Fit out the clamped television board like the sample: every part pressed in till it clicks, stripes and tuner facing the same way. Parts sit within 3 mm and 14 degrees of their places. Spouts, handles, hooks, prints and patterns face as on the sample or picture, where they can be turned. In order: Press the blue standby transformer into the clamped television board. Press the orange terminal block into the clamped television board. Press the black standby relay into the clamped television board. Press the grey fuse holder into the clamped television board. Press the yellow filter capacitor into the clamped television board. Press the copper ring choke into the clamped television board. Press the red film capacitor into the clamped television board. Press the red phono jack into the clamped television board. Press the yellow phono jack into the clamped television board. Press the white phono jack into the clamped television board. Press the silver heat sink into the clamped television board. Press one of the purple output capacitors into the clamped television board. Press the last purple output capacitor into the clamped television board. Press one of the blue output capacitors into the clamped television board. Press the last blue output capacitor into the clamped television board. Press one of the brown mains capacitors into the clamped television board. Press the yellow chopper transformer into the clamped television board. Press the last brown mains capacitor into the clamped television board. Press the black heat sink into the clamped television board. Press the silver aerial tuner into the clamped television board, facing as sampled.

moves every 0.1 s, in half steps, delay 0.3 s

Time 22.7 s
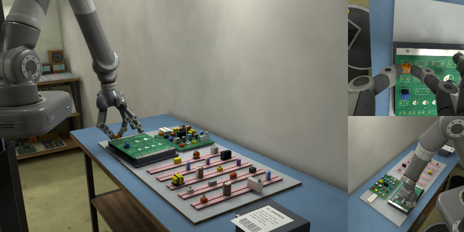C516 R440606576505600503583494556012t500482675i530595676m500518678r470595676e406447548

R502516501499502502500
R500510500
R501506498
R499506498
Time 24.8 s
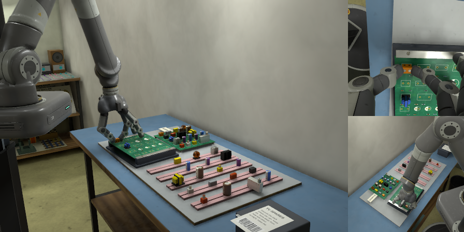C516 R440610576503600503583496555012t500483674i530595676m500518677r470595676e410450551

R500502500t500511496m500481493
R500500500t500501500m500499500
Rt500499500m500501500
R499500498t500498500m500502500
R500500500t500497499m500503499
R502496499t500497499
R504484499
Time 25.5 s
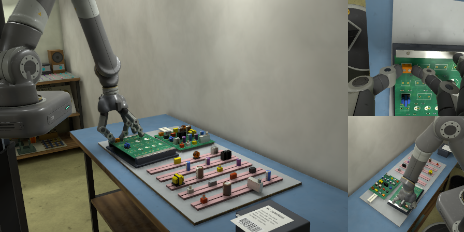C516 R440610576504600503583495555016t500481675i530595676m500521678r470595676e410449551

R510472493t500499500
R537472478t500497501i500514493m500501501r500514492e500486477
R566478464t500496502i500517491m500501501r500520489
R584486454i500516490r500520488
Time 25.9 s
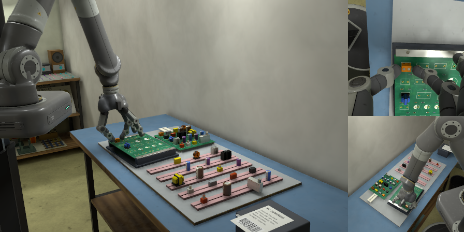C516 R441608576504600503583495555022t500478674i530595676m500523677r470595676e408447548

R592494450500502500500t500497501i500516489m500501500r500516489
R591500448i500513490r500511492
R592502450498502501500i500509493r500507494
R591502448i500503497r500503497
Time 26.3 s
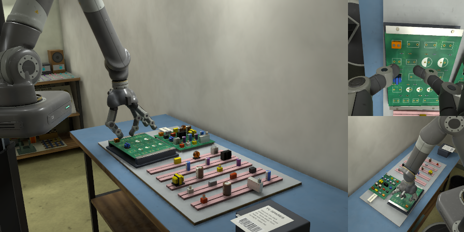C516 R456603568503600503583496555026t500475675i530612666m500524678r470615665e416447542

R591500448500502500500i500504496r500503498
R591500448i500503497r500505496
R592498450499502498500i500504496r500503497
R592500450
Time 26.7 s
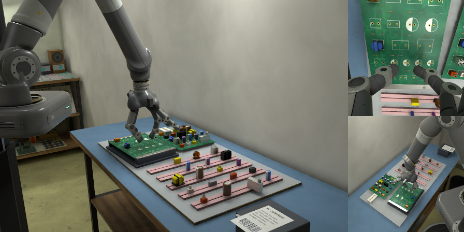C516 R476604556503600502584497554028t500474676i530622659m500525678r470621661e428450537

R592500450499502498500r500501499e546526486
R591500448i500503497e546528486
R591500448500502500500
R591500448
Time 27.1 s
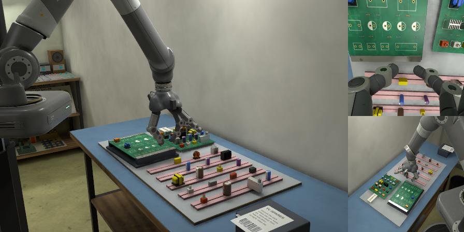C516 R496604545503600502585497553028t500474676i530622660m500525678r470622659e438455533

R591500448499502498500
R592500450499502498500i500503497
R592500450
R592500450500502500500
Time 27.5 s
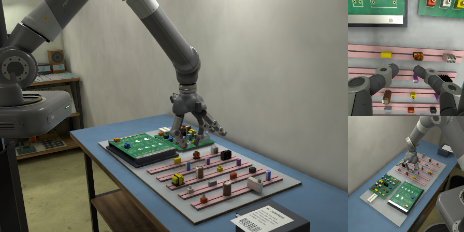C516 R516604534502600502585497552028t500474676i530621660m500525678r470623658e449463528

R591500448i500503497
R591500448499502498500
R590502451i500503497
R581506455i500503497
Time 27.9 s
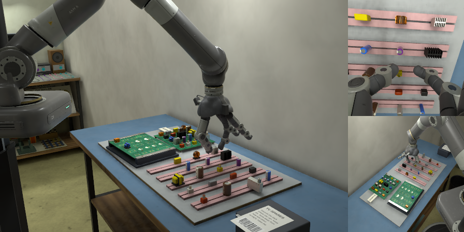C516 R537604522501600502586498551028t500474676i530620661m500525678r470623658e460473522

R568514461499502498500i500503497
R545520474i500507494
R522522489
R508516498i500508493
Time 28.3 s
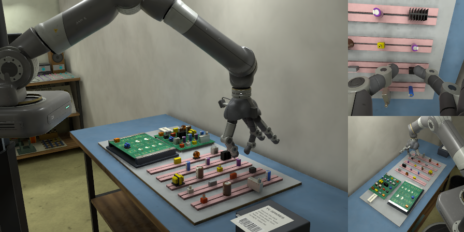C516 R555604512502600501587498550028t500474676i530618663m500525678r470623658e470487516

R502510499i500503497
R500504500
hold
hold
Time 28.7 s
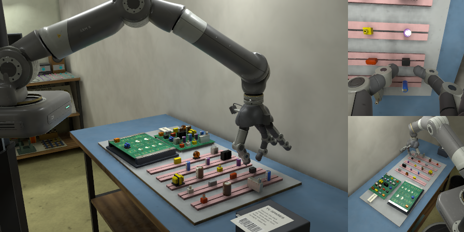C516 R560609509502600501587498550028t500474676i530625657m500525678r470623658e472492515

R500508500500498500500
R500518500e504512505
R500526500500498500500e506516505
R500526500e507516502
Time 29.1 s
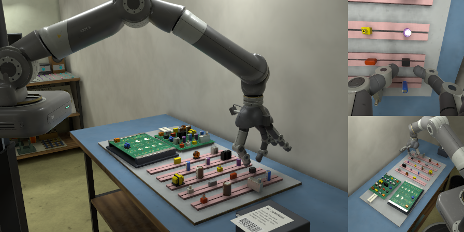C516 R560609509502600501587497550028t500474676i530625657m500525678r470623658e472492515

R499520498
R501514498
R500508500
R500504500
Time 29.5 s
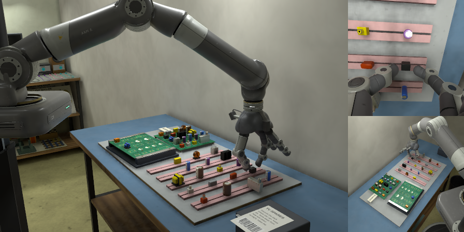C516 R560614509502600501586498551028t500474676i530625657m500525678r470623658e474495516

hold
hold
Rt500504500m500495500r500501499
hold
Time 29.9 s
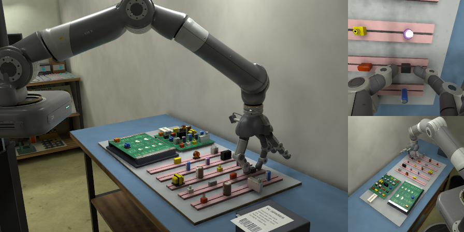C516 R560616509502600501586497551028t500474676i530625657m500525678r470623658e474496516

Rt500504500
Rt500504500m500495500r500502498
Rt500504500m500495500
Rt500504500m500495500
Rt500504498i500499501m500493497r500502498
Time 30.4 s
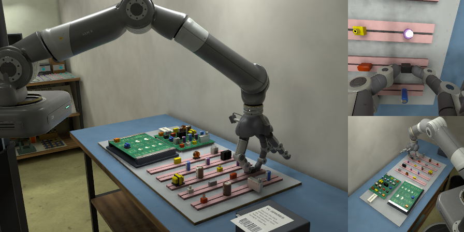C516 R560616509502600501586497551019t500477676i530625657m500520678r470623659e474496516

Rt500513495i500493506m500480491r500499501
Rt500521490m500468483r500495504
Rt500523489i500492506m500466481r500492506
Rt500523490i500492506m500465482r500491507
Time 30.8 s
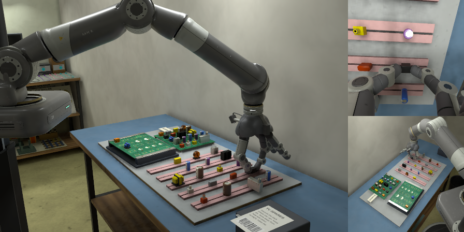C516 R560616509502600501586497551015t500479676i530624657m500517678r470622660e474496516

R500496500i500492506r500492506
R500486500i500492505r500492505
R498472501i500492505r500495503
R487452506i500492505m500465481r500496502
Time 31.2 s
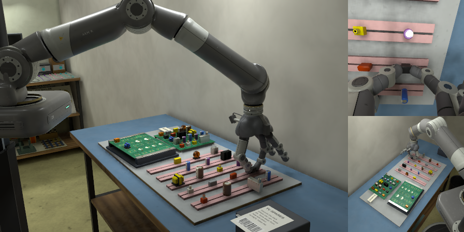C516 R560616509502600501586497551012t500481675i530614665m500517677r470613666e474496516

R469432515i500492505r500494503
R444436529i500492505r500494503
R420460540500498500500i500494503r500494503
R406484549r500494503
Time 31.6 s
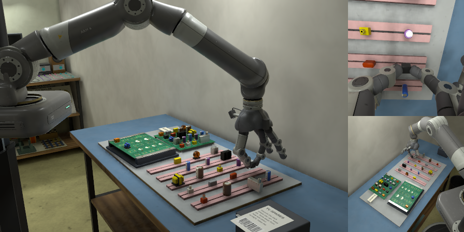C516 R558608510503600501586497551012t500481675i530604672m500517677r470606671e470487517

R402494550500498500500
R402498550i500498501r500496502
R400500550501498502500
R402500550501498502500e447456526
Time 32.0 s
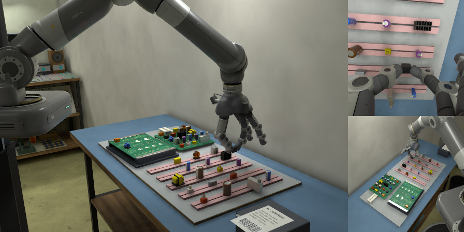C516 R540600519504600501585496552012t500481675i530597676m500517677r470598675e458470522

R402500550e445460527
R402500550501498502500e446462522
R402500550
R402500550500498500500
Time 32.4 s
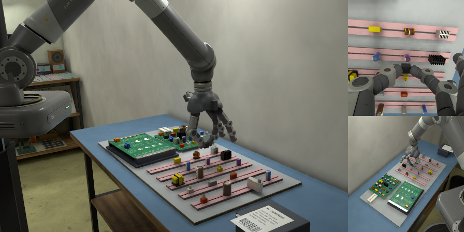C516 R519600530504600502585495553012t500481675i530596676m500517677r470595676e446459528

R402500550
R402500550500498500500
R402500550
R402500550501498502500
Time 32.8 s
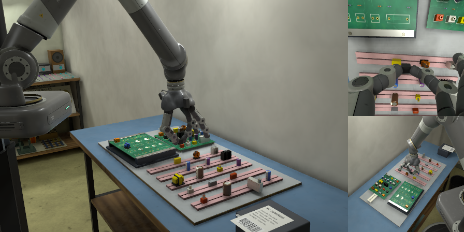C516 R497600542505600502584495554012t500481675i530595676m500517677r470595676e433451532

R402500550
R402500550502498499500
R402500550
R405502547501498502500
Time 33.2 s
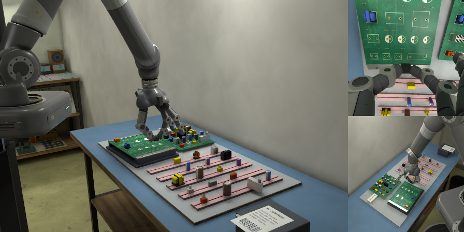C516 R475600553505600503583494555012t500481675i530595676m500517677r470595676e422446535

R415508544501498502500
R433516534
R460522520
R482522510
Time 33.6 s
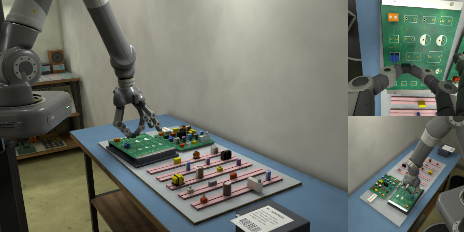C516 R454601563505600503583494556012t500481675i530595676m500517677r470595676e411444539

R495516504
R500508500
hold
hold
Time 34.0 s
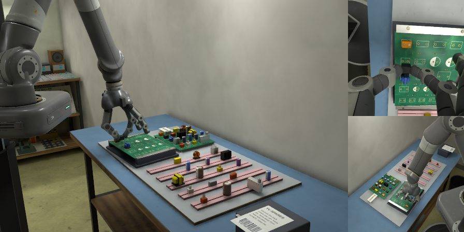C516 R446605567505600503583494556012t500481675i530595676m500517677r470595676e411446543

hold
R500508500
R500516500499500502500
R502514501
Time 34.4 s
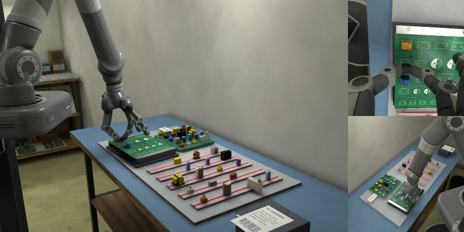C516 R446606567505600504583494556012t500481675i530595676m500517677r470595676e412446543

R502508501
R499506498
R499506498
R500504500
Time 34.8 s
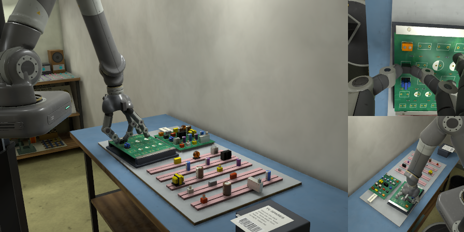C516 R447609568504600503583495556012t500481675i530595676m500517677r470595676e414448545

R500502500
hold
hold
R500508500
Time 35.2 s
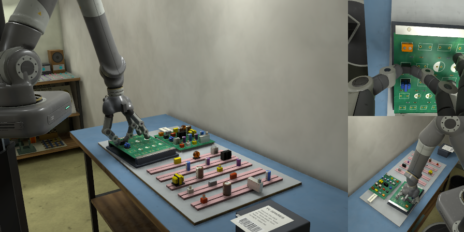C516 R446610567504600503583495556012t500481675i530595676m500517677r470595676e415448545

R498518499
R498524499
R498530499
R499532498500500500500
R500534500
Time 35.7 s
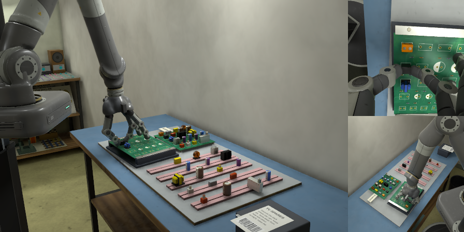C516 R446610567504600503583495556012t500482674i530595676m500517677r470595676e416449546

R500534500
R500530500
R502518501
R502504501
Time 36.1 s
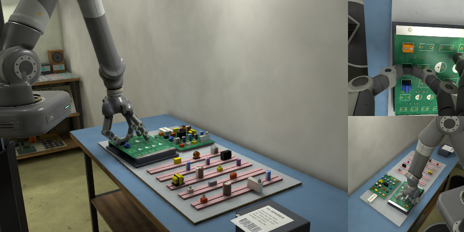C516 R446611567504600503583495556012t500484673i530595676m500519676r470595676e416449546

R502502501
hold
hold
R500502500t500511496m500481493
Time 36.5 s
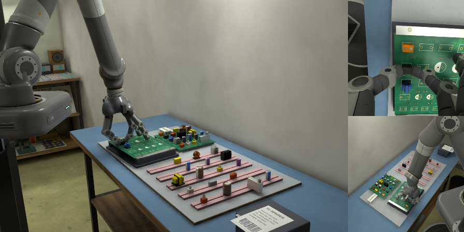C516 R446610567504600503583495556012t500482674i530595676m500518677r470595676e415449545

R500500500t500501500m500499500
Rt500499500m500501500
R502500499t500498500m500502500
Rt500497499m500502499
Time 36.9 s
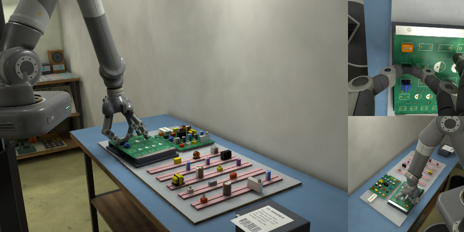C516 R446610567504600503583495556013t500482674i530595676m500518677r470595676e415448545

hold
Rt500498500
R501498502i500502499m500501500r500502499
R501492502t500497501i500515491m500502501r500515492
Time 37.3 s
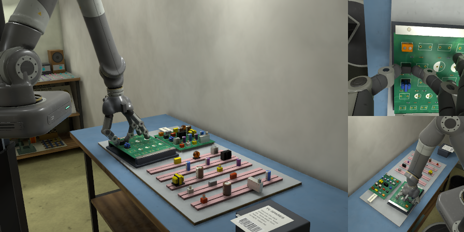C516 R446610567504600503583495556019t500478674i530595676m500521677r470595676e415448545

R500486500t500496501i500520488m500502501r500518489
R499482498499500502500i500521486m500502501r500516490e481492499
R500484500497500503500t500497501i500514490m500502501r500515489e480494504
R501490502497500503500i500510493r500512491
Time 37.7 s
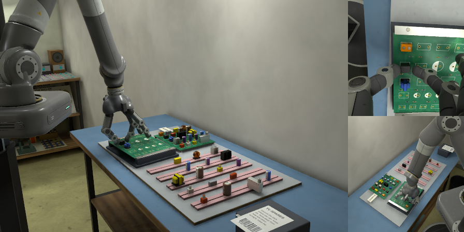C516 R447608568504600503583495556023t500476675i530608670m500523677r470607670e414447544

Ri500506495
Rr500504497
Ri500501499
Rt500504500m500496500
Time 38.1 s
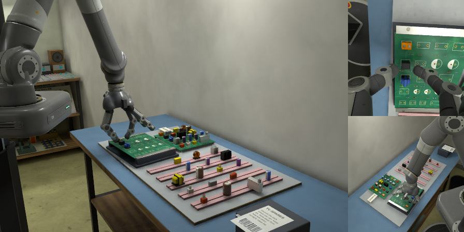C516 R447606568502600502583497556027t500474676i530624658m500524678r470623658e411446544

Rm500495500r500501499
Rt500504500m500495500
Rt500504500m500495500
Rt500504500m500495500
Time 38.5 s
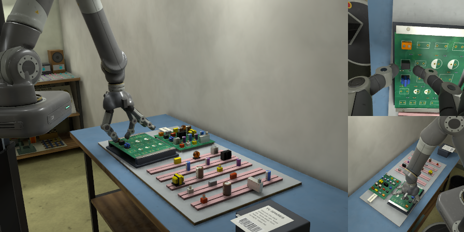C516 R447606568502600502583497556023t500476676i530622659m500522678r470623659e411446545

Rt500504500m500495500
Rt500504500m500495500
Rt500504500m500495500
Rt500504500m500495500
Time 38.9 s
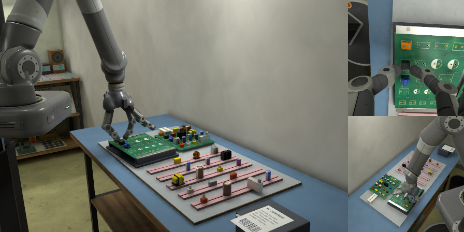C516 R447606568502600502583497556012t500480676i530623659m500516678r470623659e411446545

Rt500504500m500495500
Rt500504500m500495500
Rt500504501m500499500
R500502500t500504500
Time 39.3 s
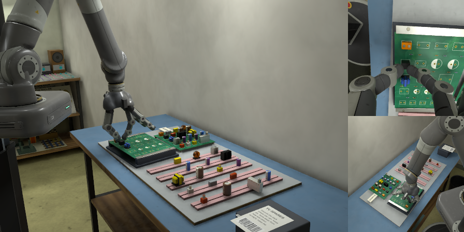C516 R447606568502600502583497556002t500485676i530623659m500510678r470623659e411446545

R498508501t500502500m500498499
R498516501t500504498i500501499m500490496r500501499
R500522500t500505498i500499501m500488496r500499501
R500532500t500506497i500498502m500487495r500498502
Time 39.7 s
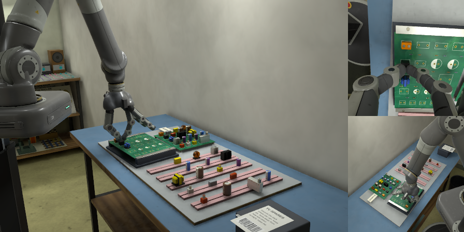C516 R447606568502600502583497556000t500488676i530623659m500510679r470623659e412447545

R498536499i500497502m500486495r500497502
R498536499t500506498i500497502m500485495r500497502
R498536499t500507498i500498502m500484494r500498502
R498534499t500508498i500494504m500483494r500494504
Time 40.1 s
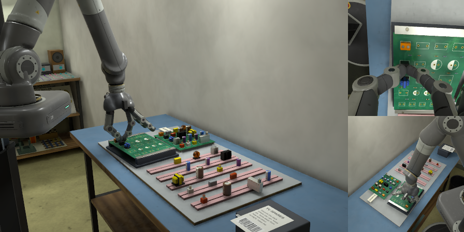C516 R447607568503600502583497556000t500489674i530620661m500509677r470620661e413447546

R497520497
R495506497t500510497m500481493
R495498497i500496503m500480491r500496503
R497494497t500511495i500496503m500479490r500496503
R498494499t500512495i500496503m500478489r500496503
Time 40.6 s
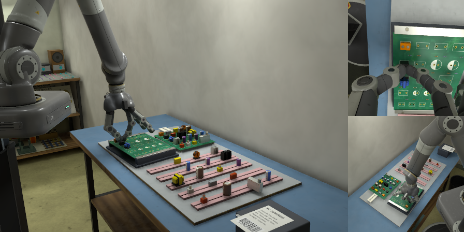C516 R447607568502600502583497556000t500488675i530613666m500509678r470613666e412447545

Rt500512494i500497502m500476488r500497502
R498496499t500513494i500497502m500475487r500497502
Rm500474486
R498494499i500498501r500498501
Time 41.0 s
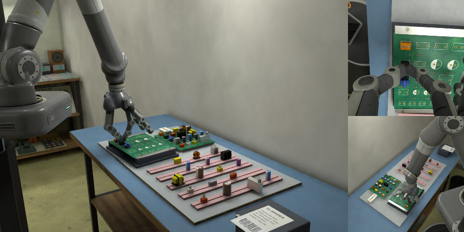C516 R447606568502600502583497556000t500489675i530608670m500509679r470608670e412447545

R501482496t500508496i500503498m500483491r500503498
R507468489500498500500t500496499i500512491m500499496r500512491
R528468469500488500500t500488501i500516489m500512500r500516489
R553478447500476500500t500488501i500514489m500513501r500514489
R569488431500468500500
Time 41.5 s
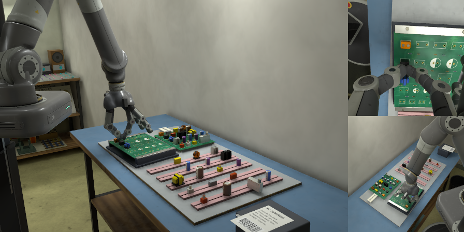C516 R447603567502600502582497557000t500489675i530610668m500508677r470610668e410445542

R574496426500462500500
R574500426498458501500m500502500
R574502426498458501500
R574500426500458500500
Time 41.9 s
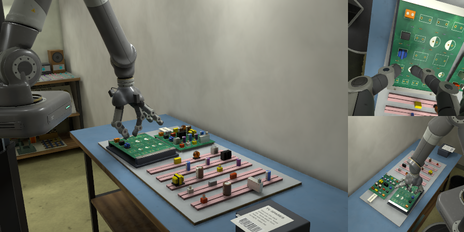C516 R461600553502600503567497574019t500478676i530624657m500520678r470624657e417443532

R573500424500458500500
R573500424499458498500
R574500426499458498500e541516461
R574500426500458500500
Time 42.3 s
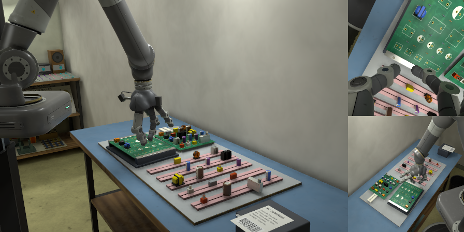C516 R477600537501600503540497592020t500477676i530624657m500521678r470624657e428446522

R574500426500458500500
R574500426499460498500
R574500426499460498500
R574500426499458498500
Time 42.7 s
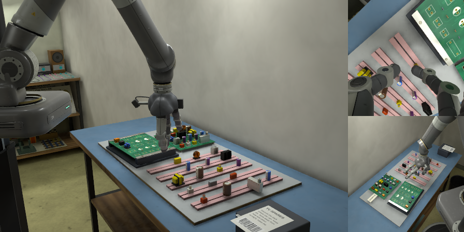C516 R494600520500600503508497600020t500477676i530624657m500521678r470624657e438450512

R574502426500458500500
R574502426500458500500
R573506428499460498500
R562520440499468498500
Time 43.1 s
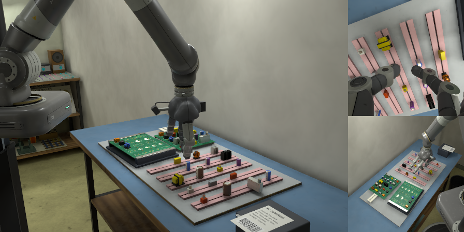C516 R510600504499600503476497597021t500477676i530624657m500521678r470624657e446456500

R547534453499476498500
R527536473499486498500
R512530490499494498500e519522501
R502520499
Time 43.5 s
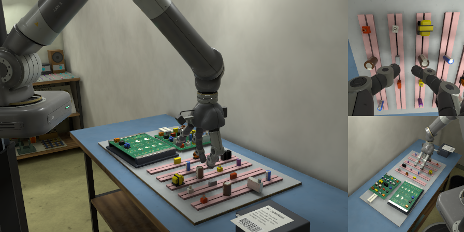C516 R524604490498600503452497588021t500477676i530624657m500521678r470624657e455465491

R499514502
hold
hold
hold
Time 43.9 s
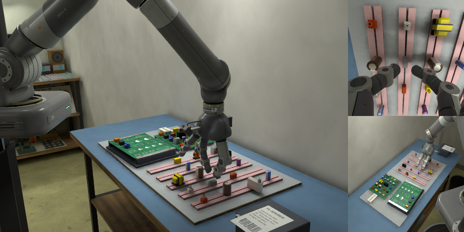C516 R525609489499600503450497586021t500477676i530624657m500521678r470624657e458469491

hold
R502508499
R502518499500498500500
R500524500
R500524500
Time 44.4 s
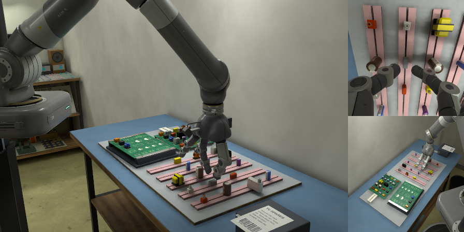C516 R525609489499600502450497587021t500477676i530624657m500521678r470624657e458469491

R500520500
R501514502
R500508500
R500504500
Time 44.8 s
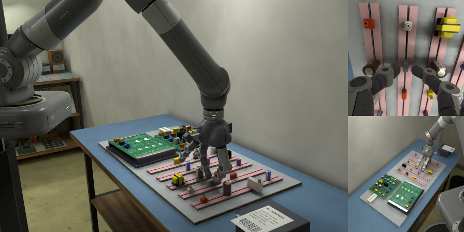C516 R525614489499600502449497586021t500477676i530624657m500521678r470624657e461472490

hold
hold
R500500500
hold
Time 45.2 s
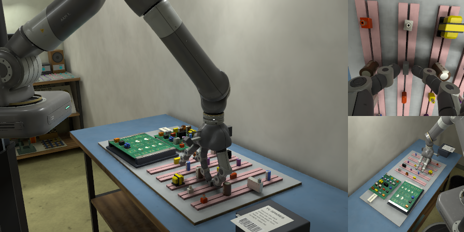C516 R526616489499600502449497586021t500477676i530624657m500521678r470624657e461473490

Rt500504500m500496500
Rt500505500m500495500
Rm500495500
Rt500505500m500495500
Rt500505500m500495500
Rt500505500m500495500
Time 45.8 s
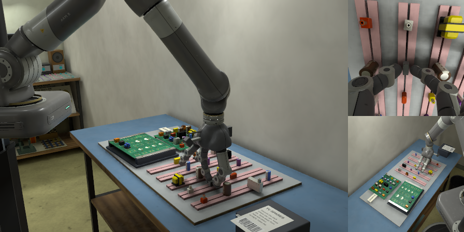C516 R526616489499600502449497586012t500481676i530624657m500516678r470624657e461473490

Rt500507497i500498502m500487494r500498502
Rt500515492i500494505m500474486r500494505
Rt500523488i500493506m500464479r500493506
R500498500i500492506m500466480r500492506
